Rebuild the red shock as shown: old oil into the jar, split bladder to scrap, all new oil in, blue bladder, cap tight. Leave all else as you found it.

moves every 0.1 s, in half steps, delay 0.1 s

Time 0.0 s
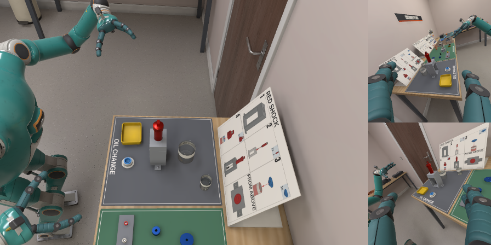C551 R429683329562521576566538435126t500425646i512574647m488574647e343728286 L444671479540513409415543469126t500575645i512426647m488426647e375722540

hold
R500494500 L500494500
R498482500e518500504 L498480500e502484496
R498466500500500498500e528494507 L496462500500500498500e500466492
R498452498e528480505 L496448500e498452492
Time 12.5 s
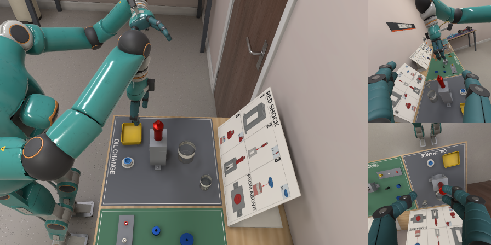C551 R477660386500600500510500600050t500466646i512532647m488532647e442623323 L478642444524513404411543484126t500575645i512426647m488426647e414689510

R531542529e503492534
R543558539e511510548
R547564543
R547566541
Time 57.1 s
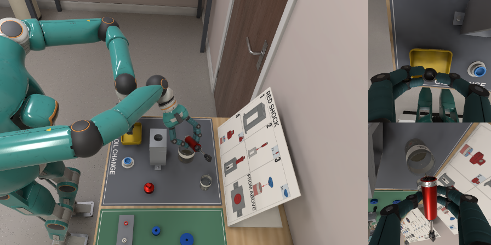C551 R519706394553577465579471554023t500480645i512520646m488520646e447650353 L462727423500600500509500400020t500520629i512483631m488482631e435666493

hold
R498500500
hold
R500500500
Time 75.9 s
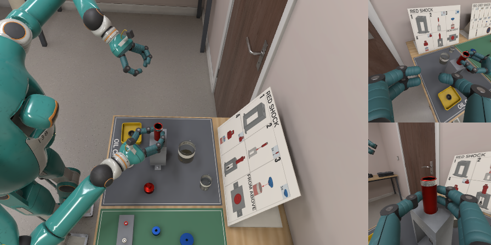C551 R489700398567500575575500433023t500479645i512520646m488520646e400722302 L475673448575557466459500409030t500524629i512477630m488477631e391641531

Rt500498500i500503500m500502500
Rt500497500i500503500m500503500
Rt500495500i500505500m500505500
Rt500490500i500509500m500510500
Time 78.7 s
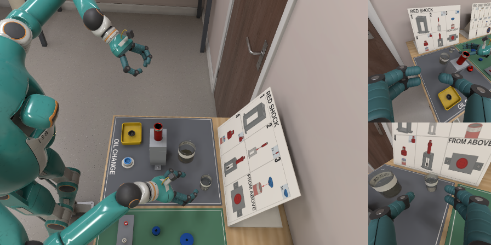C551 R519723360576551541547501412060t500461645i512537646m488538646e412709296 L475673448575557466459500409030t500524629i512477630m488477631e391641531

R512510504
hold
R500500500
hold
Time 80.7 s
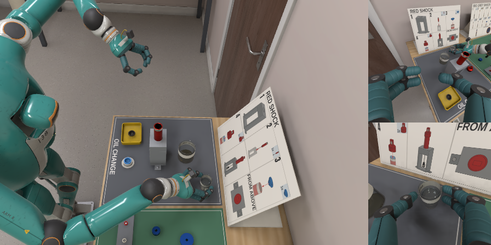C551 R533732368576552540546500411048t500467646i512532646m488532646e423707309 L475673448575557466459500409030t500524629i512477630m488477631e391641531

Rt500513499i500488500m500488500
Rt500512500
Rt500511500i500488500m500488500
Rt500501499i500498499m500499499
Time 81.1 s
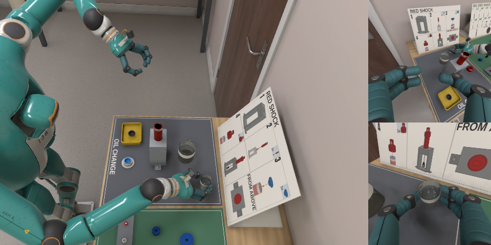C551 R533732368576552540546500411034t500474646i512526647m488525647e423707309 L475673448575557466459500409030t500524629i512477630m488477631e391641531

Rt500506497i500496498m500497498
Rt500511496i500493497m500494497
Rt500512496i500492497m500493498
Ri500491498m500492498
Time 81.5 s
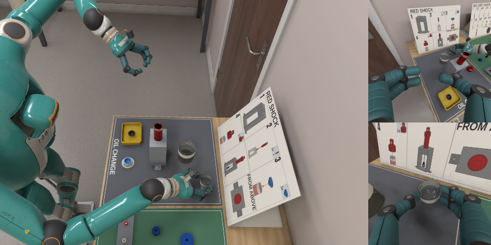C551 R533732368576552540546500411033t500475645i512526647m488525646e423707309 L475673448575557466459500409030t500524629i512477630m488477631e391641531

hold
hold
hold
hold
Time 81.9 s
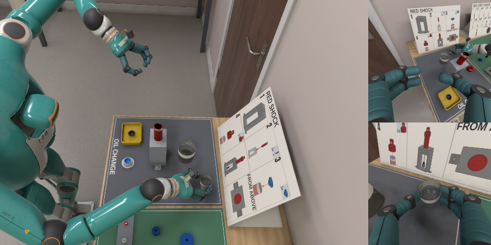C551 R533732368576552540546500411033t500475645i512526647m488525646e423707309 L475673448575557466459500409030t500524629i512477630m488477631e391641531

R500494500
R500486500
R500468500
R500450500
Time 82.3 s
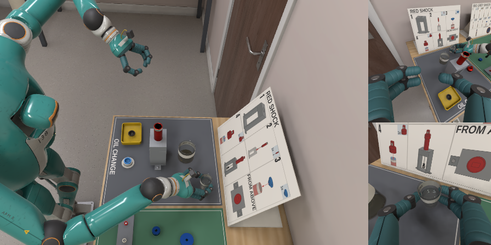C551 R533729368576552540546500411033t500475645i512526647m488525646e424706309 L475673448575557466459500409030t500524629i512477630m488477631e391641531

R498434500
R494424502
R482422504
R470420505498498502500
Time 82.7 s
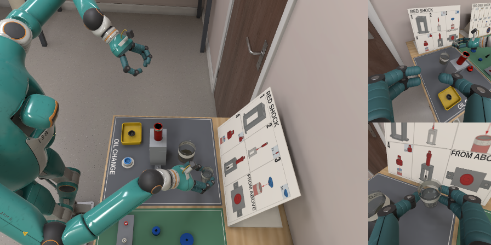C551 R532716368576552540546500411033t500475645i512526647m488525646e425702306 L475672448575557466459500409030t500524629i512477630m488477631e391641531

R462420505496498502500e504480484
R456420507496500502500
R452422509496500502500
R452422509496500504500
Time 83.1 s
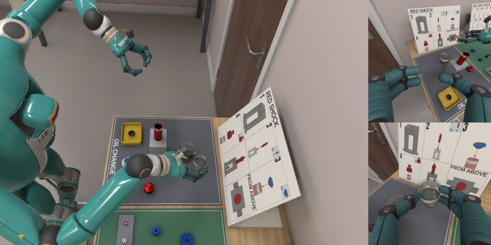C551 R523698369575553539547498412033t500475645i512526647m488525646e427698303 L475672448575557466459500409030t500524629i512477630m488477631e391641531

R452424509
R450428507498498502500
R442442505496498502500e508480490
R432456504496498504500
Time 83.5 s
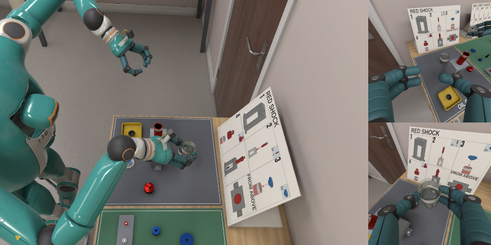C551 R512683371574555538547497412033t500475645i512526647m488525646e429691300 L475673448575557466459500409030t500524629i512477630m488477631e391641531

R420478502
R414490500496500502500
R416502504496500504500 L500500500
R426504514496500504500e494508500
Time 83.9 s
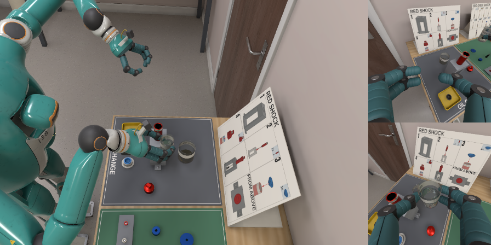C551 R494678371573558536548495412033t500475645i512526647m488525646e428690296 L475672448575557466459500409030t500524629i512477630m488477631e391641531

R445508537496498504500e509508524
R467510557
R484514570496498504500
R494512572492496504500
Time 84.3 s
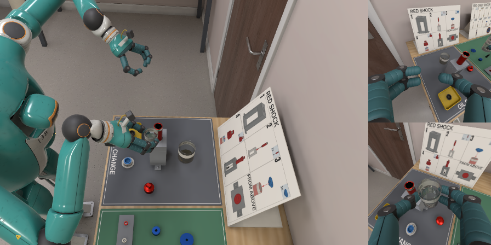C551 R484681382571561536549494413033t500475645i512526647m488525646e431691303 L475673448575557466459500409030t500524629i512477630m488477631e391641531

R501510554488492506500
R503508530484488508500
R506506510482484510500
R506504500480482510500
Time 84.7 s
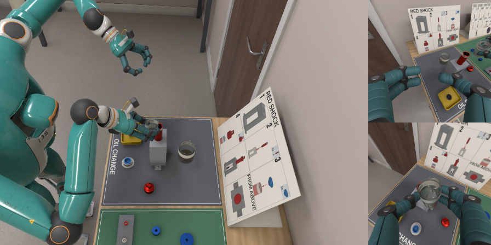C551 R484683390566567534555488417033t500475645i512526647m488525646e436687309 L475673448575557466459500409030t500524629i512477630m488477631e391641531

R506504496478482510500
R506504496478482510500
R506504496478482510500e512476510
R506504496478482510500
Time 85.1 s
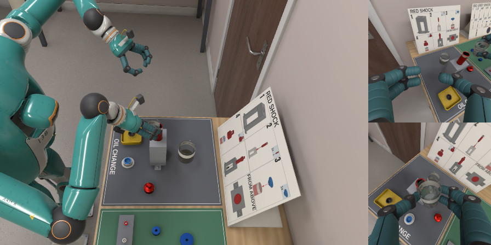C551 R485684389557577530566479428033t500475645i512526647m488525646e439681310 L475673448575557466459500409030t500524629i512477630m488477631e391641531

R506504498480482510500
R506504498482484510500e512464502
R504502498486488506500
R502500498490492504500e506472496
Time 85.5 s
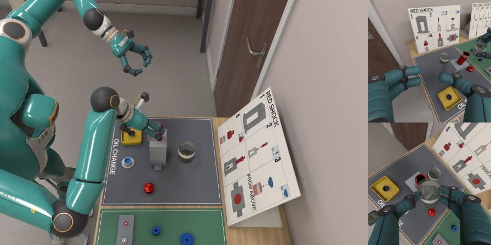C551 R486685388548584525576474440033t500475645i512526647m488525646e441675312 L476673448575557466459500409030t500524629i512477630m488477631e391641531

hold
hold
R500502500500500500500
R500500500
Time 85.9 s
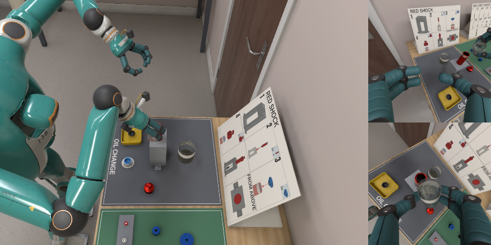C551 R486685388546586523578473443033t500475645i512526647m488525646e442671311 L475673448575557466459500409030t500524629i512477630m488477631e391641531

hold
hold
R510502502488482504500i500490497
R522506504474462505500
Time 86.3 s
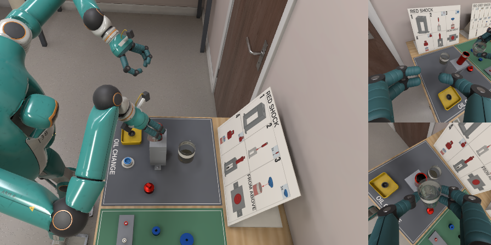C551 R486685388546586523579473445033t500475645i512526647m488525646e442671311 L475673448575557466459500409030t500524629i512477630m488477631e391641531

R524506505470452503500
R520504502472448499500
R518500502476448495500
R516500504478448494500
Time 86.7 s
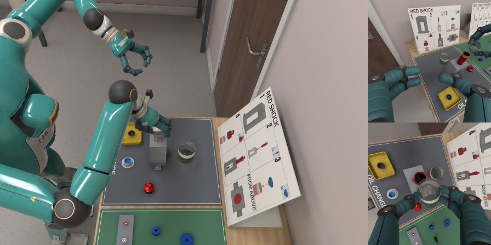C551 R491687389537591518593465488033t500475645i512525647m488525646e445663315 L476673448575557466459500409030t500524629i512477630m488477631e391641531

R514500504480452494500
R514500506482456492500
R512498506486462492500
R508500506488466492500
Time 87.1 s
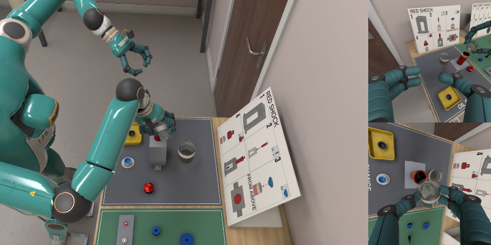C551 R494686390536592518590461520033t500475645i512525647m488525646e445660316 L476673448575557466459500409030t500524629i512477630m488477631e391641531

R506498506488468492500e502500504
R506498506488470492500
R506500508490472490500
R508496506492472490500
